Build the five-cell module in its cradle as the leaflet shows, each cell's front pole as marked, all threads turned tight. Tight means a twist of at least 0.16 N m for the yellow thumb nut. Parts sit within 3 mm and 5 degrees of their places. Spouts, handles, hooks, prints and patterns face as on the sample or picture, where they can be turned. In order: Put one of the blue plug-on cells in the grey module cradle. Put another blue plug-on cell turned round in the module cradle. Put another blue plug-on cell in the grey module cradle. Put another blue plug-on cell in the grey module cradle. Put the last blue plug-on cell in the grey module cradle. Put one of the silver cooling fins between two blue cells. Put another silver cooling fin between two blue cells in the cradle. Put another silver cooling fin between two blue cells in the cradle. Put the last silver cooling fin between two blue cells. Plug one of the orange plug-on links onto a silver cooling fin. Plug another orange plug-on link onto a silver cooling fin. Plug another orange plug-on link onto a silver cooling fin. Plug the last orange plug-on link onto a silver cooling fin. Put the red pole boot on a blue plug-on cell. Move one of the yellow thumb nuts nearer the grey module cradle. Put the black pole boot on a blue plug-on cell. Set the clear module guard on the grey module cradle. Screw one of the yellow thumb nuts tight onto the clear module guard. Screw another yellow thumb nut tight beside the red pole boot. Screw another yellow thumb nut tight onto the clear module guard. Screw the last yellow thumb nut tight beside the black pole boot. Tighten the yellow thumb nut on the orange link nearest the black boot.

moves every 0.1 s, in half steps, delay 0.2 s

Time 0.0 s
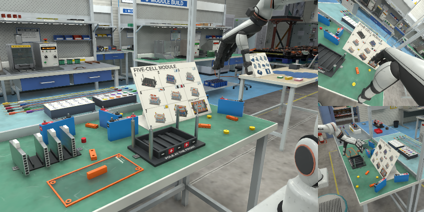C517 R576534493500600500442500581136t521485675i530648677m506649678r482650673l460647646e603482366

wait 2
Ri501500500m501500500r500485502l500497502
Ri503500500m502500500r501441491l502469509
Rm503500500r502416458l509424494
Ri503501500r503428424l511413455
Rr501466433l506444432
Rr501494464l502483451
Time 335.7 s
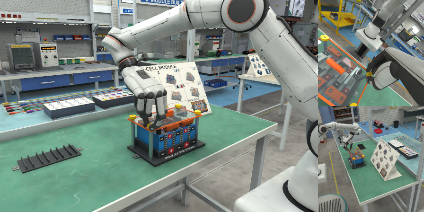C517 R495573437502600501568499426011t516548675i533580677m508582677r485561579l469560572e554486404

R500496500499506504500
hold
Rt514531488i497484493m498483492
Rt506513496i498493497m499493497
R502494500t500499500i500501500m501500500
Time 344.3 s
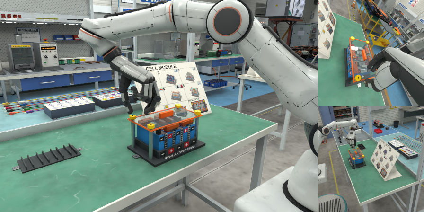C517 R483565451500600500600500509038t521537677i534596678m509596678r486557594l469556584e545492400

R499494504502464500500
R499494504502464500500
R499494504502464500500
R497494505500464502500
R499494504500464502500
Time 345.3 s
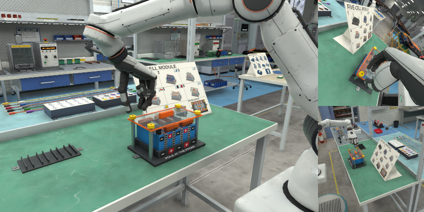C517 R480563454500600500572500570038t521537677i534596678m509596678r486557594l469556584e555481392

R499494504502464500500
R499494504502462500500
R499494504500464502500
R499494504500464502500
R499494506500464502500
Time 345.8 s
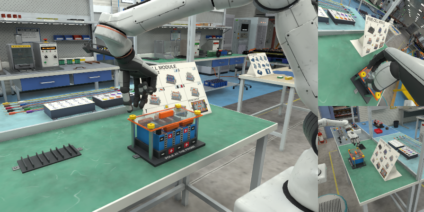C517 R479563456500600500543500591038t521537677i534596678m509596678r486557594l469556584e564475389

R499494504500464502500
R499494506502464502500
R499496504502464502500
R499502504500466502500
R499510504500470502500
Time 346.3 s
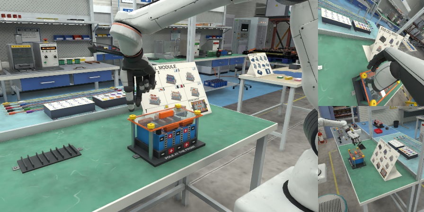C517 R478562457500600500509500600038t521537677i534596678m509596678r486557594l469556584e572471387

R501518504500480502500
R502524502
R504518501
R504506501500500500500
hold
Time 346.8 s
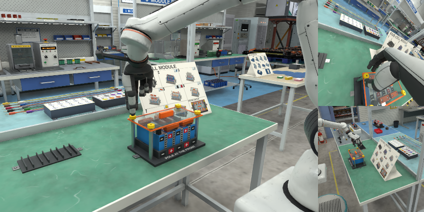C517 R477567458500600500489500599038t521537677i534596678m509596678r486557594l469556584e576470386

hold
R502498500
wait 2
R504508499
R504516499
R504520499500502500500
R504518499t501503500i500498500m500497500
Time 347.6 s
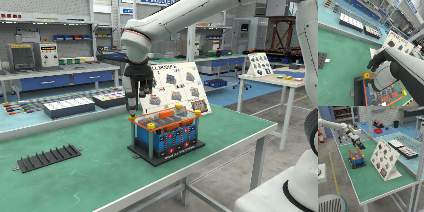C517 R477568458500600500489500599038t521537677i534596678m509596678r486557594l469556584e576470386

R502514500t501505500i500495500m500495500
R502506500m500495500
Rt500504500i500495500m500495500
Rt500504500i500495500m500495500
Ri500495500m500495500
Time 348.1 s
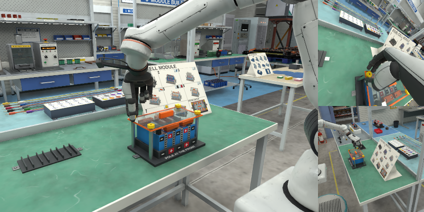C517 R477573458500600500490500600030t522541676i534592678m509592678r486557594l469556584e574470387

Rt500504500i500495500m500495500
Rt500504500i500495500m500495500
Rt500504500i500495500m500495500
Rt500499500i500495500m500500499
Rt500507498i499497499m500496498l501500500
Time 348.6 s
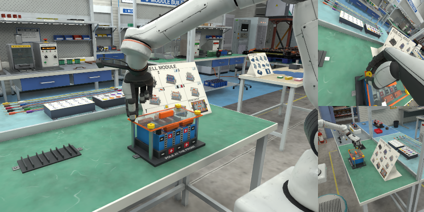C517 R477572458500600500490500600018t522546677i534585678m509585678r486557594l469556584e574470387

Rt502523493i498490496m500489495r500501497l501500497
Rt503531489i497487495m499485494r500500496l501501496
Ri498487495r500500496
Ri498486495m499486494r500500496l501501496
R502498502500506500500r500500496
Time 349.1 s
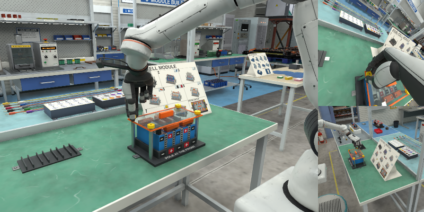C517 R477573458500600500490500600013t522548676i533582678m509583678r486557591l470556581e574470387

R502498502500520500500r500501496l501501497
R502498502498534500500t503531489m499485494r500501496l500501497
R502498502498538500500t503535486i496485494m499484492r500501496l500501497
R502498500500538500500t504539484i496483493m499482491r500501496l500501497
R502498500500538500500t504540482i496482492m500481490r500501496l500501497
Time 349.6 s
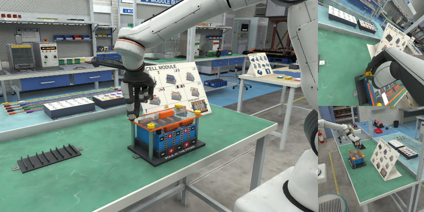C517 R477572458500600500508500600012t522548676i534581678m508582678r486558585l470558576e571472388

R504498501500538500500
R502498502500538500500m499481491r499502498
R502498500500540500500
R502498502500540498500
R502498502500532498500t505540483r500502499
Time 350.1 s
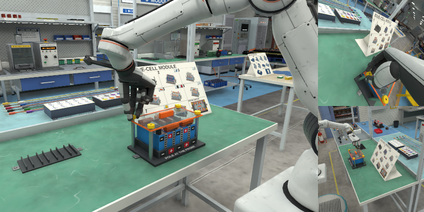C517 R477573458499600500543500590011t521549676i534581677m509582678r486559580l469559573e562477390

R504498501500516500500
hold
hold
R504498501498518500500
R504498501498534500500
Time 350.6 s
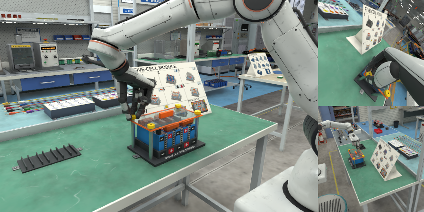C517 R477573458500600500559500581011t521549676i534581677m508582678r486561579l469559573e556481392

R504498501500538500500
R504498499500538500500
R504498499500540500500
R504498501498536500500
R504498501498522500500t507534487i496485494m500483492r499501499l500501499
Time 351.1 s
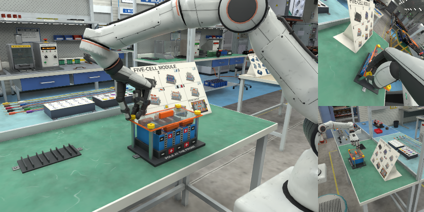C517 R477573458500600500580500560011t520549676i534581677m508582678r486561579l469559573e549486395

R506498499500508500500t508532488i496486495m500484493
Rt509536485i496484494m499482491
R504498499t509541482i496482493m499480490
R504498499500504500500i496481492
R504498499500518500500
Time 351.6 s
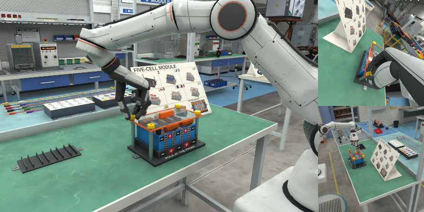C517 R477573458500600500587500549011t520549676i534581677m508582678r485562579l468560572e545491398

R504498499500532500500
R504498499498538500500
R504498499498538500500
R504498499500538500500
R504498499500536502500
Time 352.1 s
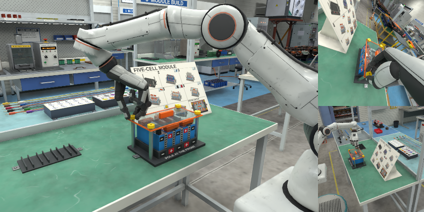C517 R477572458500600500596500527011t520549676i535580677m510583678r485562579l468560572e541496401

R504498499498522502500
Rt512540482
R503498497500502500500
hold
Rt514540482m497478489
